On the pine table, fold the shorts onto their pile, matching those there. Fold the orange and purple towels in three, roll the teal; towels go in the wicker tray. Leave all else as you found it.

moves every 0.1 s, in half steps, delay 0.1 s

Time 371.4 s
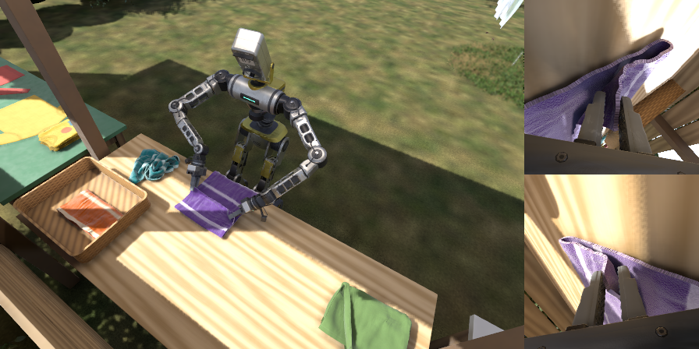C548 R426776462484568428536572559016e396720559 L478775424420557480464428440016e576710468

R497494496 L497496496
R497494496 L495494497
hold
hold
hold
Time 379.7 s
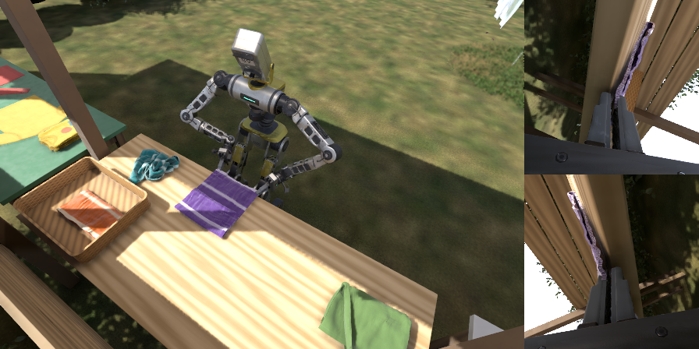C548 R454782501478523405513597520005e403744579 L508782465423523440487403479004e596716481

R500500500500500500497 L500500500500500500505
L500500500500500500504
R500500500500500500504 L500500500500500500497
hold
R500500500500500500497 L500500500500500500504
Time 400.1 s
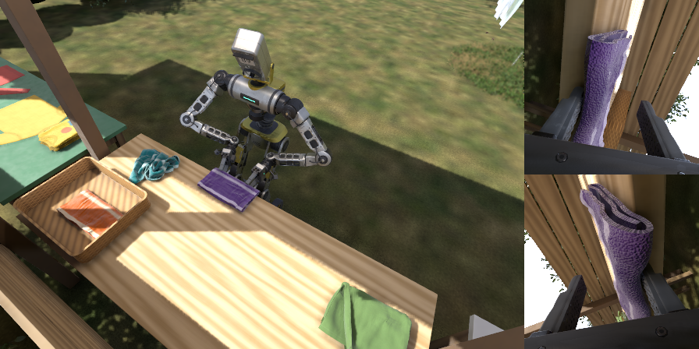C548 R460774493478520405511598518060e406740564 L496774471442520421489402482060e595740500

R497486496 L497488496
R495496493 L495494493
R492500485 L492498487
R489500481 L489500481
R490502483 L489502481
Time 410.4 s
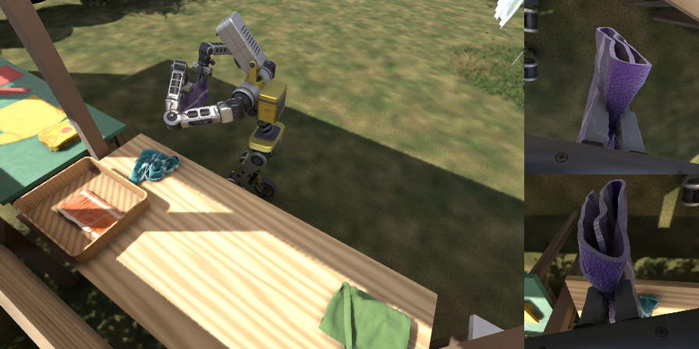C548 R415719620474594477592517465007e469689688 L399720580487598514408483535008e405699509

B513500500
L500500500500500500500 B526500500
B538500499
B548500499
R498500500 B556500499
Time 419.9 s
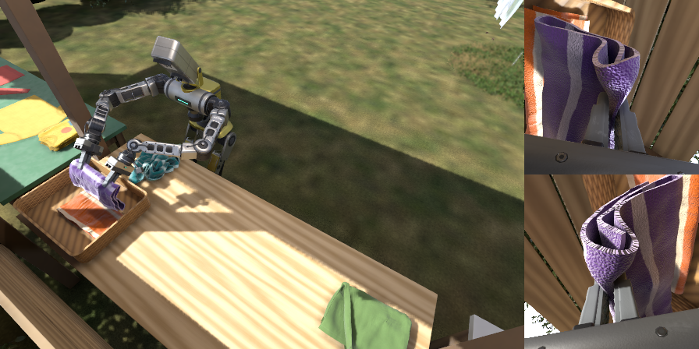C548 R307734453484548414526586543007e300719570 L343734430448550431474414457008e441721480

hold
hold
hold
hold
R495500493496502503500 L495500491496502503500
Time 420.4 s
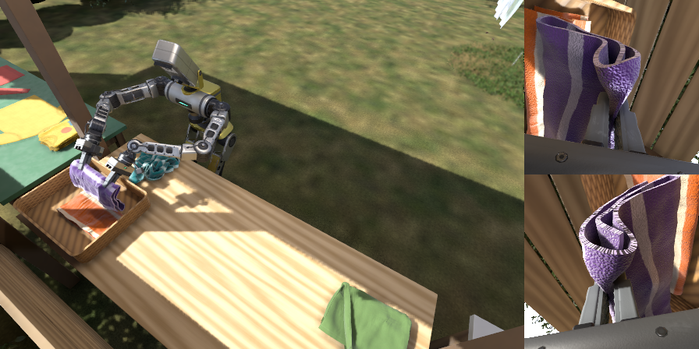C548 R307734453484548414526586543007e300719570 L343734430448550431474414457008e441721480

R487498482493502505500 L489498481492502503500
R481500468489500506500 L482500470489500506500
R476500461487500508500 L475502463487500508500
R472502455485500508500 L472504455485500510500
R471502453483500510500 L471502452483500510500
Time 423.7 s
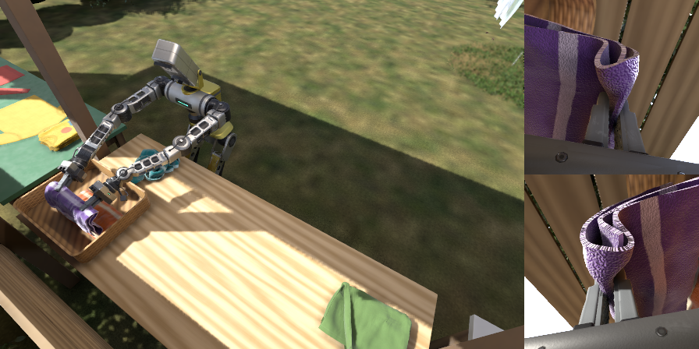C548 R290741427477518404510598516007e322723548 L326741403441519421490402484008e413726493

R503522506507500495500 L503520508506500497500
R505526509509500495500 L507526509509500495500
R508530511511500494500 L509530509511500492500
R508532513511500492500 L508530513513500492500
R508534515513500490500 L510534515515500492500
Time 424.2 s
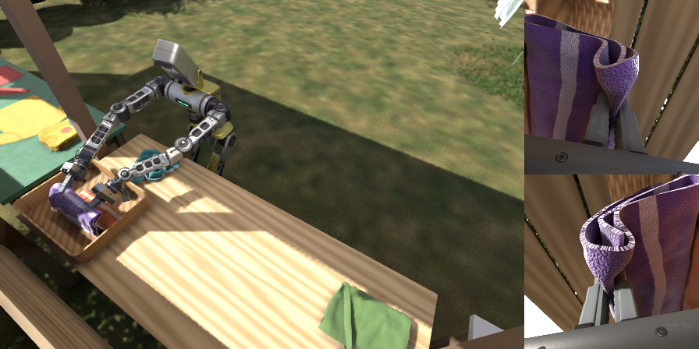C548 R292748429478527406515596524007e319724550 L328748406442528423485404476008e417728491

R508534517517500490500 L508534517517500490500
R510532517517498490500 L510534517517500490500
R510530517517498490500 L510532517517500490500
R513532518517500490500 L513532518517500490500
R515532520517500490500 L511530521517500490500
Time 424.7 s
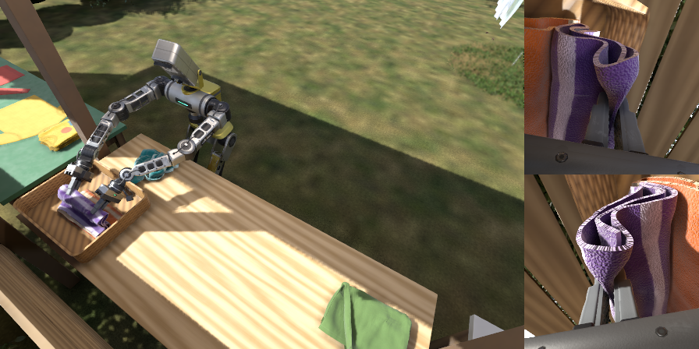C548 R294756433482542411523590537007e316724553 L330757410446544429477410462008e420730489

R513530520517500490500 L513530518517500490500
R511530521517500490500 L513530520517500490500
R513528522517500490500 L513528522515500490500
R515528522517500492500 L513528520515500490500
R513526520515500492500 L513526518515500492500
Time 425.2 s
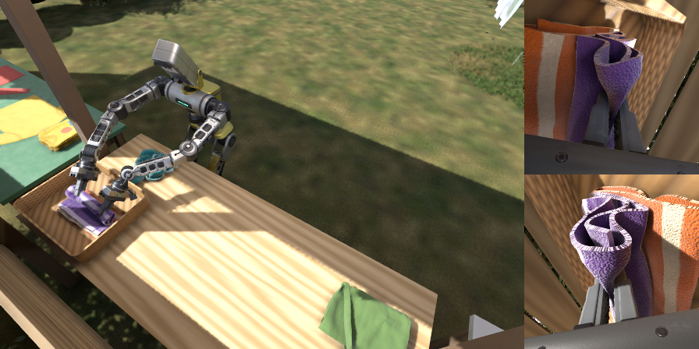C548 R298764439486556418531581550007e314724555 L334764416450559436469419450007e423731489

R511524519511500492500 L513524518513500494500
R508518515509500495500 L510518515509500495500
R508512511508500497500 L506514511505500495500
R505506505 L503506506504500497500
hold
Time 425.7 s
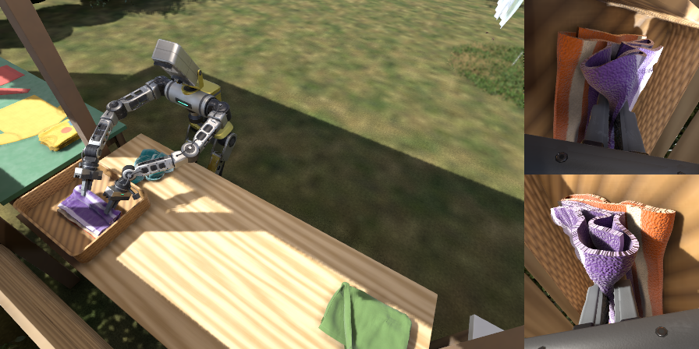C548 R300769442489563423535575556007e313724556 L336769419453566441465425444007e424732488

hold
hold
hold
R500500502502500498500 L500500502502500498500
R503500504504500497500 L503502506504500497500
R503502508506500497500 L505502509506500497500
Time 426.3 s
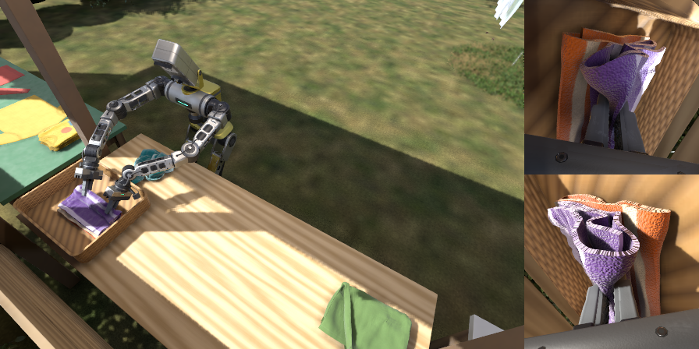C548 R300769443489564424536574557007e312724556 L336769420454568442464426443008e424732488

R508500511507500495500 L508502513508500497500
R508500513509500495500 L510500515507500495500
R508500513509500495500 L510500515507500495500e511492494
R508502513507500495500 L508500513507500495500e505490495
R508502511507500495500 L508502513507500495500
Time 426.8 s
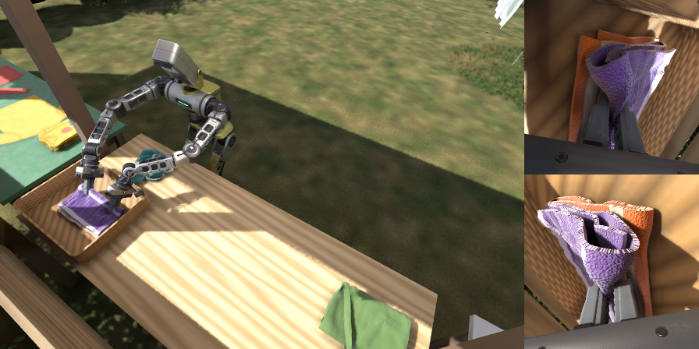C548 R302769446492569428538568562007e311723557 L339769423457572446462431438007e426730487

R505502509 L506502511507500495500
R505500505504500497500 L505500507
hold
hold
hold
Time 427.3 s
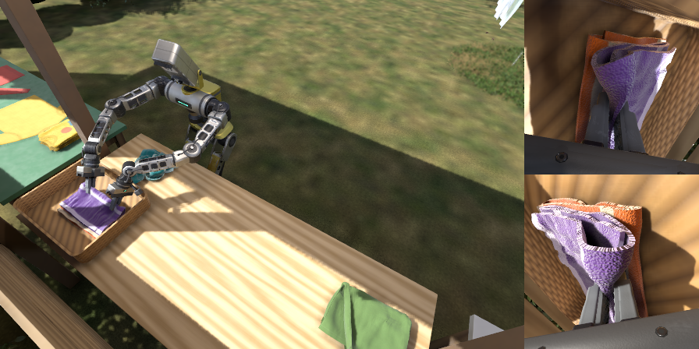C548 R303770447493571430540566564007e311723557 L340770425458575449460434436007e427730486

hold
R500500500500500500510 L500502500500500500509
R500500500502500500523 L500502500502500500522
R500500500 L500500498
R499496496502500498500 L498496498504500497500
R500496498502500498500 L498496498
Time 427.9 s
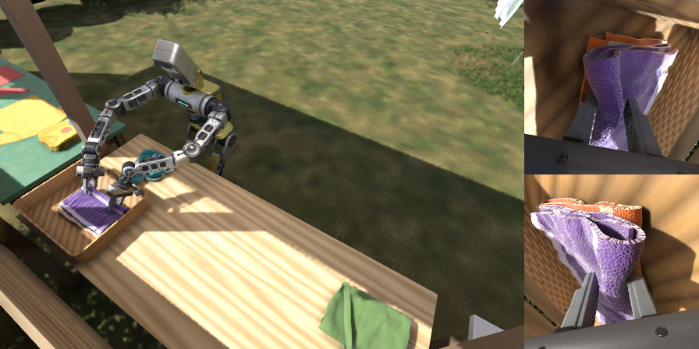C548 R303770447493572431540565564030e311723557 L340770425459576449460435436030e426730486

hold
hold
R498500500
R498500500500500500503 L500498500500500500503
R503496504502500498500 L503496506502500500500
R505492509506500497500 L506492511504500497504
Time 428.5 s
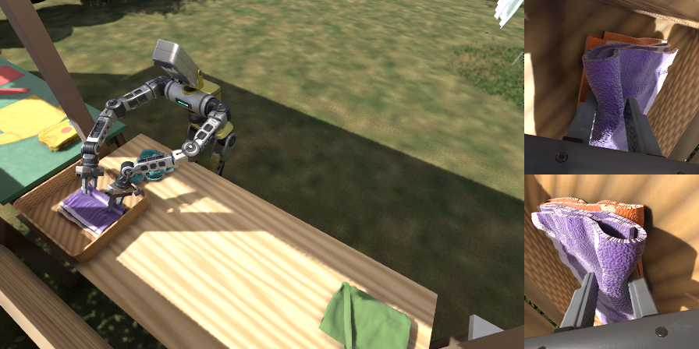C548 R303769447494573432540564565033e311722556 L339769425459577450459436435033e426729487

R510484517509500495500 L510484517507500495500
R515478524511500492503 L515478522511500492500
R516472526511500492500 L515472524513500492500
R513468524513500492500 L515468524513500492500
R513462520511500492500 L511462521511500494500
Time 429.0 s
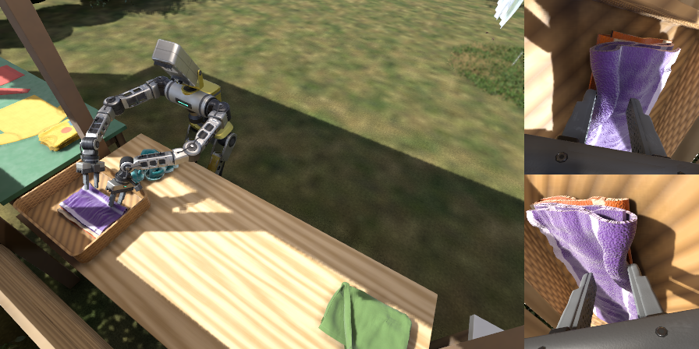C548 R306765452498578437543557569036e309719558 L342765429463582456457443430035e427727485

R510458517509498495500 L510460517509500495503
R510458515509498495500 L508458517509500495500
R510458515509500495503 L508458517509500495500
R510458515507500495500 L508458517507500495500
R510458517508500497500e500470502 L508458517505500495500
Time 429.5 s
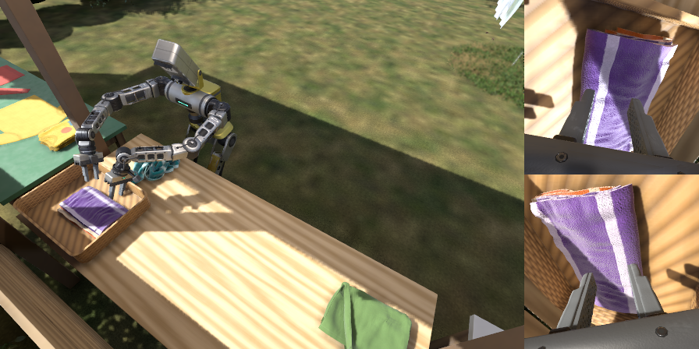C548 R309754456503583445546548575039e309713559 L345754434467587464454452425038e427720485

R510456517508500497500e501470506 L508456517507500495500
R511456519507500495500e501472504 L511456519507500495500
R511460519507500495500 L513458518507500495500
R511462519506500497500 L513462518508500497503
R513466520508500497500 L515466520508500497500
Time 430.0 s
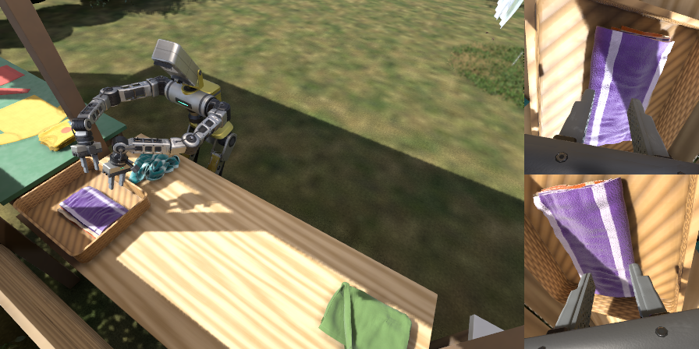C548 R312741462506587451548541578039e309704560 L348741440472591470452460422038e426713485

R513468524510500497500 L517468520507500495500
R514470526510500497500 L519470522507500495500
R512472531510502499503 L522474525507500495500
R513476533510502499500 L524474527507500495500
R515476534512502498500 L526474527509500495500
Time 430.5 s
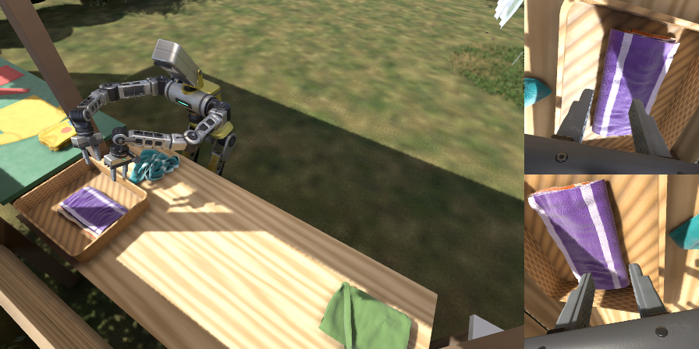C548 R316733469507590458549533580042e308700562 L353733446475594476450467420041e429709484

R513476539512502498500 L528476528509500495500e520486495
R514476541512500498500 L528480530509500495503
R514480542512500498500e493480519 L531480532509500495500
R514482542510502499500 L533480532509500495500
R514484542510502499500 L535484532507500495500e525490492
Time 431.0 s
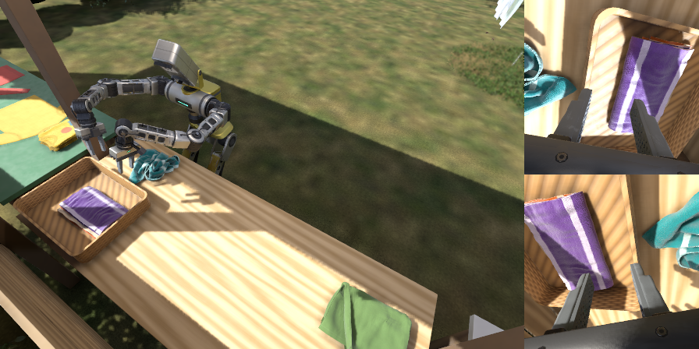C548 R319728478508594467551525583042e307696565 L360728453479596483449475418044e433707483

R514486542510500499500 L532486530507500495500e529484494
R511490535508500499500 L528490524507500495500e522484495
R510494525506500499500 L519494520e516488496
R504498514 L510500511502500498500e512492498
R503500506502500500500 L505500503
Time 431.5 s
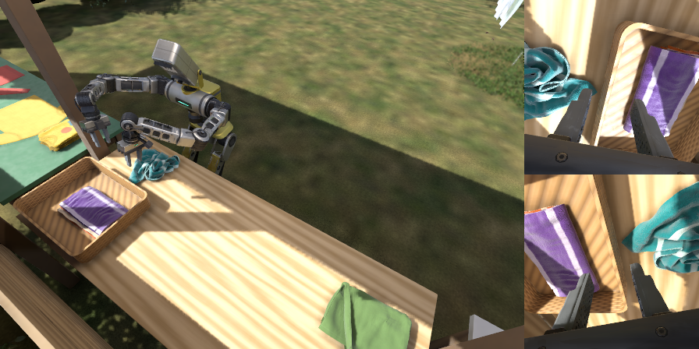C548 R322724488509596474552518584042e304693570 L368724460483598489448482416044e440704481

hold
hold
R500498502 L504500501502494502500
R503498504500502502500 L507502507504486501500e512496498
R505496509503504504500 L514506510506478503500e524492497
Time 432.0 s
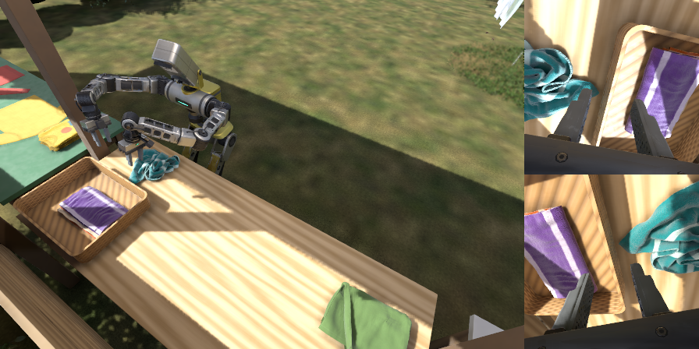C548 R323724489509596474552518584042e304693570 L369724461483598489450482415044e440703481

R508496513503504504500 L518508514509474505497e532492496
R508496515503504504500 L523510517509468505500e531502494
R508496515503504504500 L521508519509466505500e529508494
R508494517501504504500 L521510519511464505500e527510494
R508494517501504504500 L523512519511464505500
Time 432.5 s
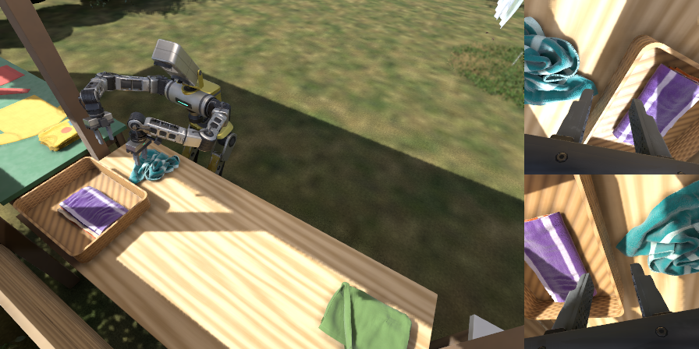C548 R325723492505597476554518582042e304691572 L373726465482598492473487404041e448703480

R506496515503504504500 L523512519511464505500
R508496515503504504500 L523512519511464507500
R508496517503504504500 L521512519511464507500
R508494517503504504500 L521512521511466505497
R506494517503506504500 L521512521509466505500
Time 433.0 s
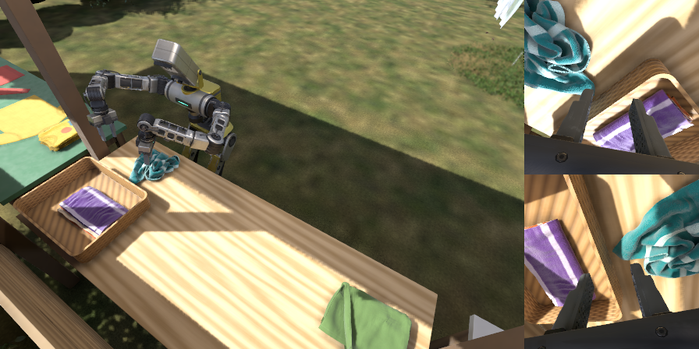C548 R327722497500597477556519580042e303690574 L379730470479598495507496400041e456707479

R506496517503506504500 L521514519509464505500
R508496517503504504500 L521514521511464505500
R508496515503504504503 L519514522513466504500
R508496515500504502500 L519514524517466504500
R506496515 L519516524519466503497
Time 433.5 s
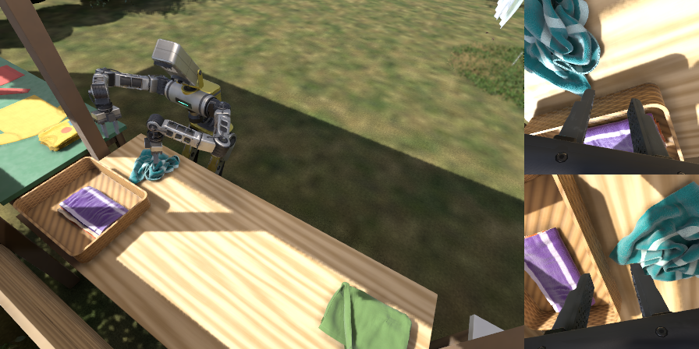C548 R329720501496598479560519578045e303688576 L386733476476597497541508409038e465711479

R506494515498502498500 L520516526519468503500e531508504
R506494515498502498500 L520516526521470503500
R506496515498502500500 L520514526521468503500
R506496515498504500500 L520516526520468501500
R506496515e496492515 L518516526518468501500
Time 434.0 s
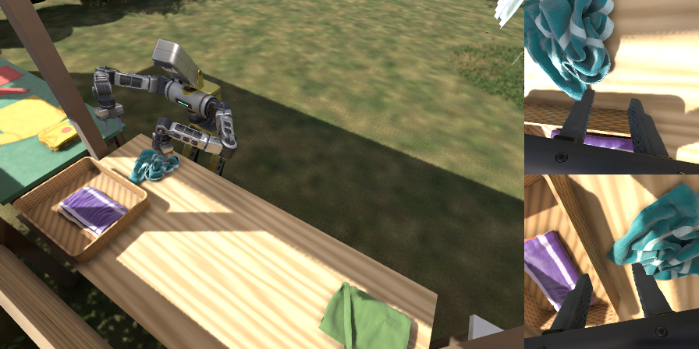C548 R331719505495597477561521576045e301687579 L391738483472596507566524429035e473714480

R506496515498502500500 L520518526519468503500
R506496515498502500500 L520518526519468503500
R506496515498504498500 L520518526521470503497
R506496515 L517518524521470503500
R506496517500502500500 L517522524521468503500
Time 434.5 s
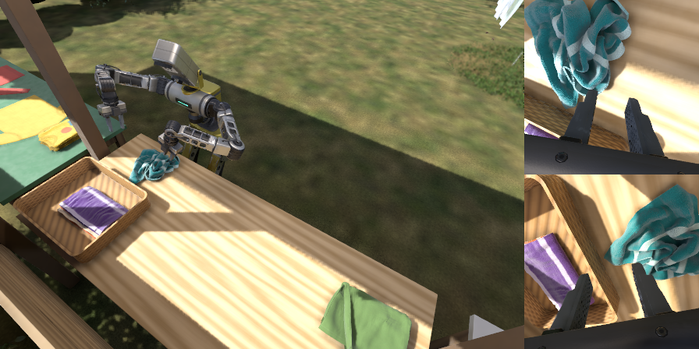C548 R332718509495597476563522574045e300686582 L395742489467593514581535453032e480717482

R506496517498502500500 L517522524518468501500
R506496517498504500500 L515522522518468501500
R507496519498504498500 L515524522521470503500
R509496521 L517526522522470501496
R509494521498502500500 L515530524524474497500
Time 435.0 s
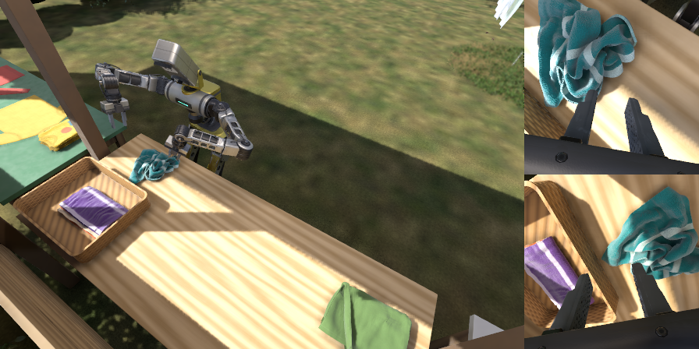C548 R334717514495596474566523572045e299686586 L400749496459589521589543489032e493721487

R511494521498502500500 L512532527527478494497
R511496523498502500500 L508536529529478494500
R511496525496502501500 L506540529529478494500
R514494526496502501500 L504544532529478494500
R514494526 L502546532529478492500
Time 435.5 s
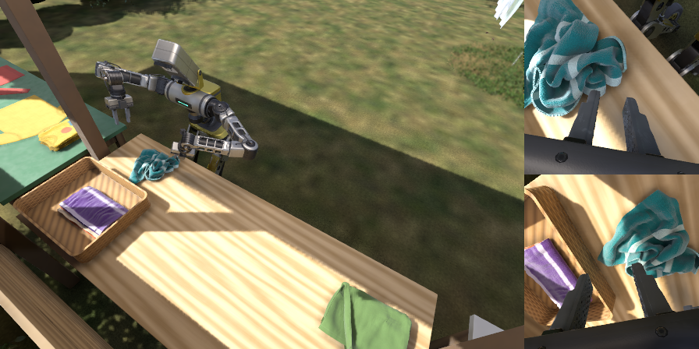C548 R337716520494596472567525570045e298686589 L403757502458585533591538517027e497724490

R514496526498502498500e497492521 L500544530527480492497
R511496525498502498500 L500542528525482494500
R509496521498502500500 L499534522520486497500
R506498513 L500524514514490498500
R503500508
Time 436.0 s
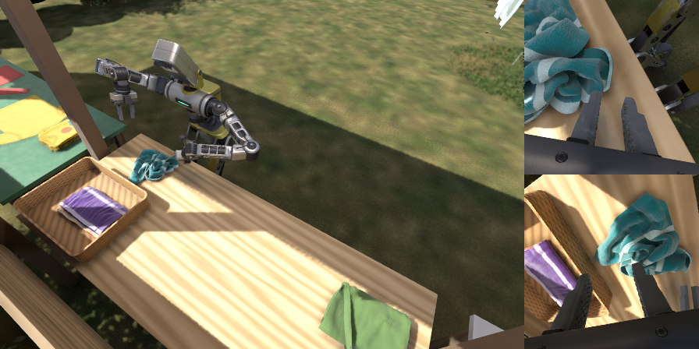C548 R340715527494595470568527568045e297684594 L403769510456577545587526541024e499728492

L500504502
L500500500500500500500
hold
hold
L498502502
L495504505
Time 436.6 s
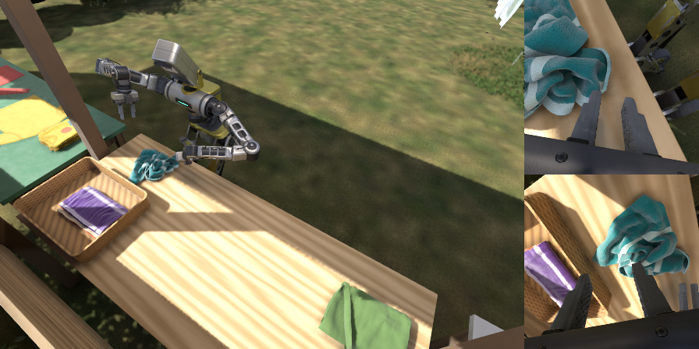C548 R340714528494595470568526568045e297684594 L403770511455577546587525543024e499729493

L493508507
L491510507
L491512509
L491514509
L491516509
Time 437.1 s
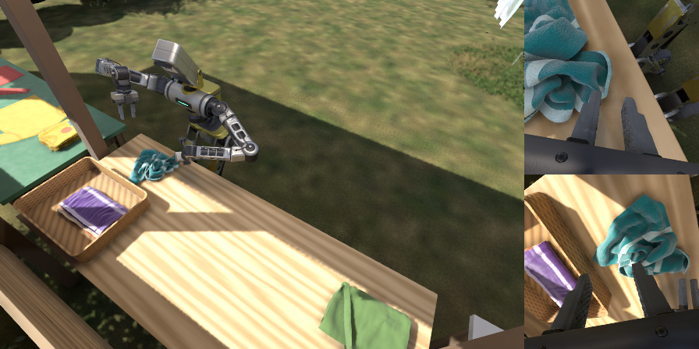C548 R340715527494595470568526568045e297684594 L401773513455577546587525543024e497730492

L491516509
L491516509e493500495
L491514511
L495514511
L499516510
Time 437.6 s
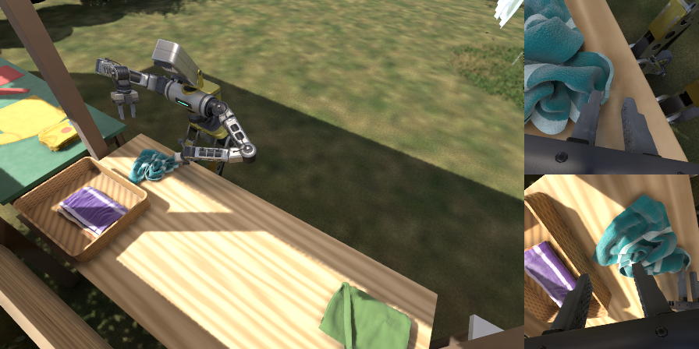C548 R340715528494595470568526568045e297684594 L399777516455577546587525543024e495732491

L499516510
L497516508
L495512507
L497508505
hold
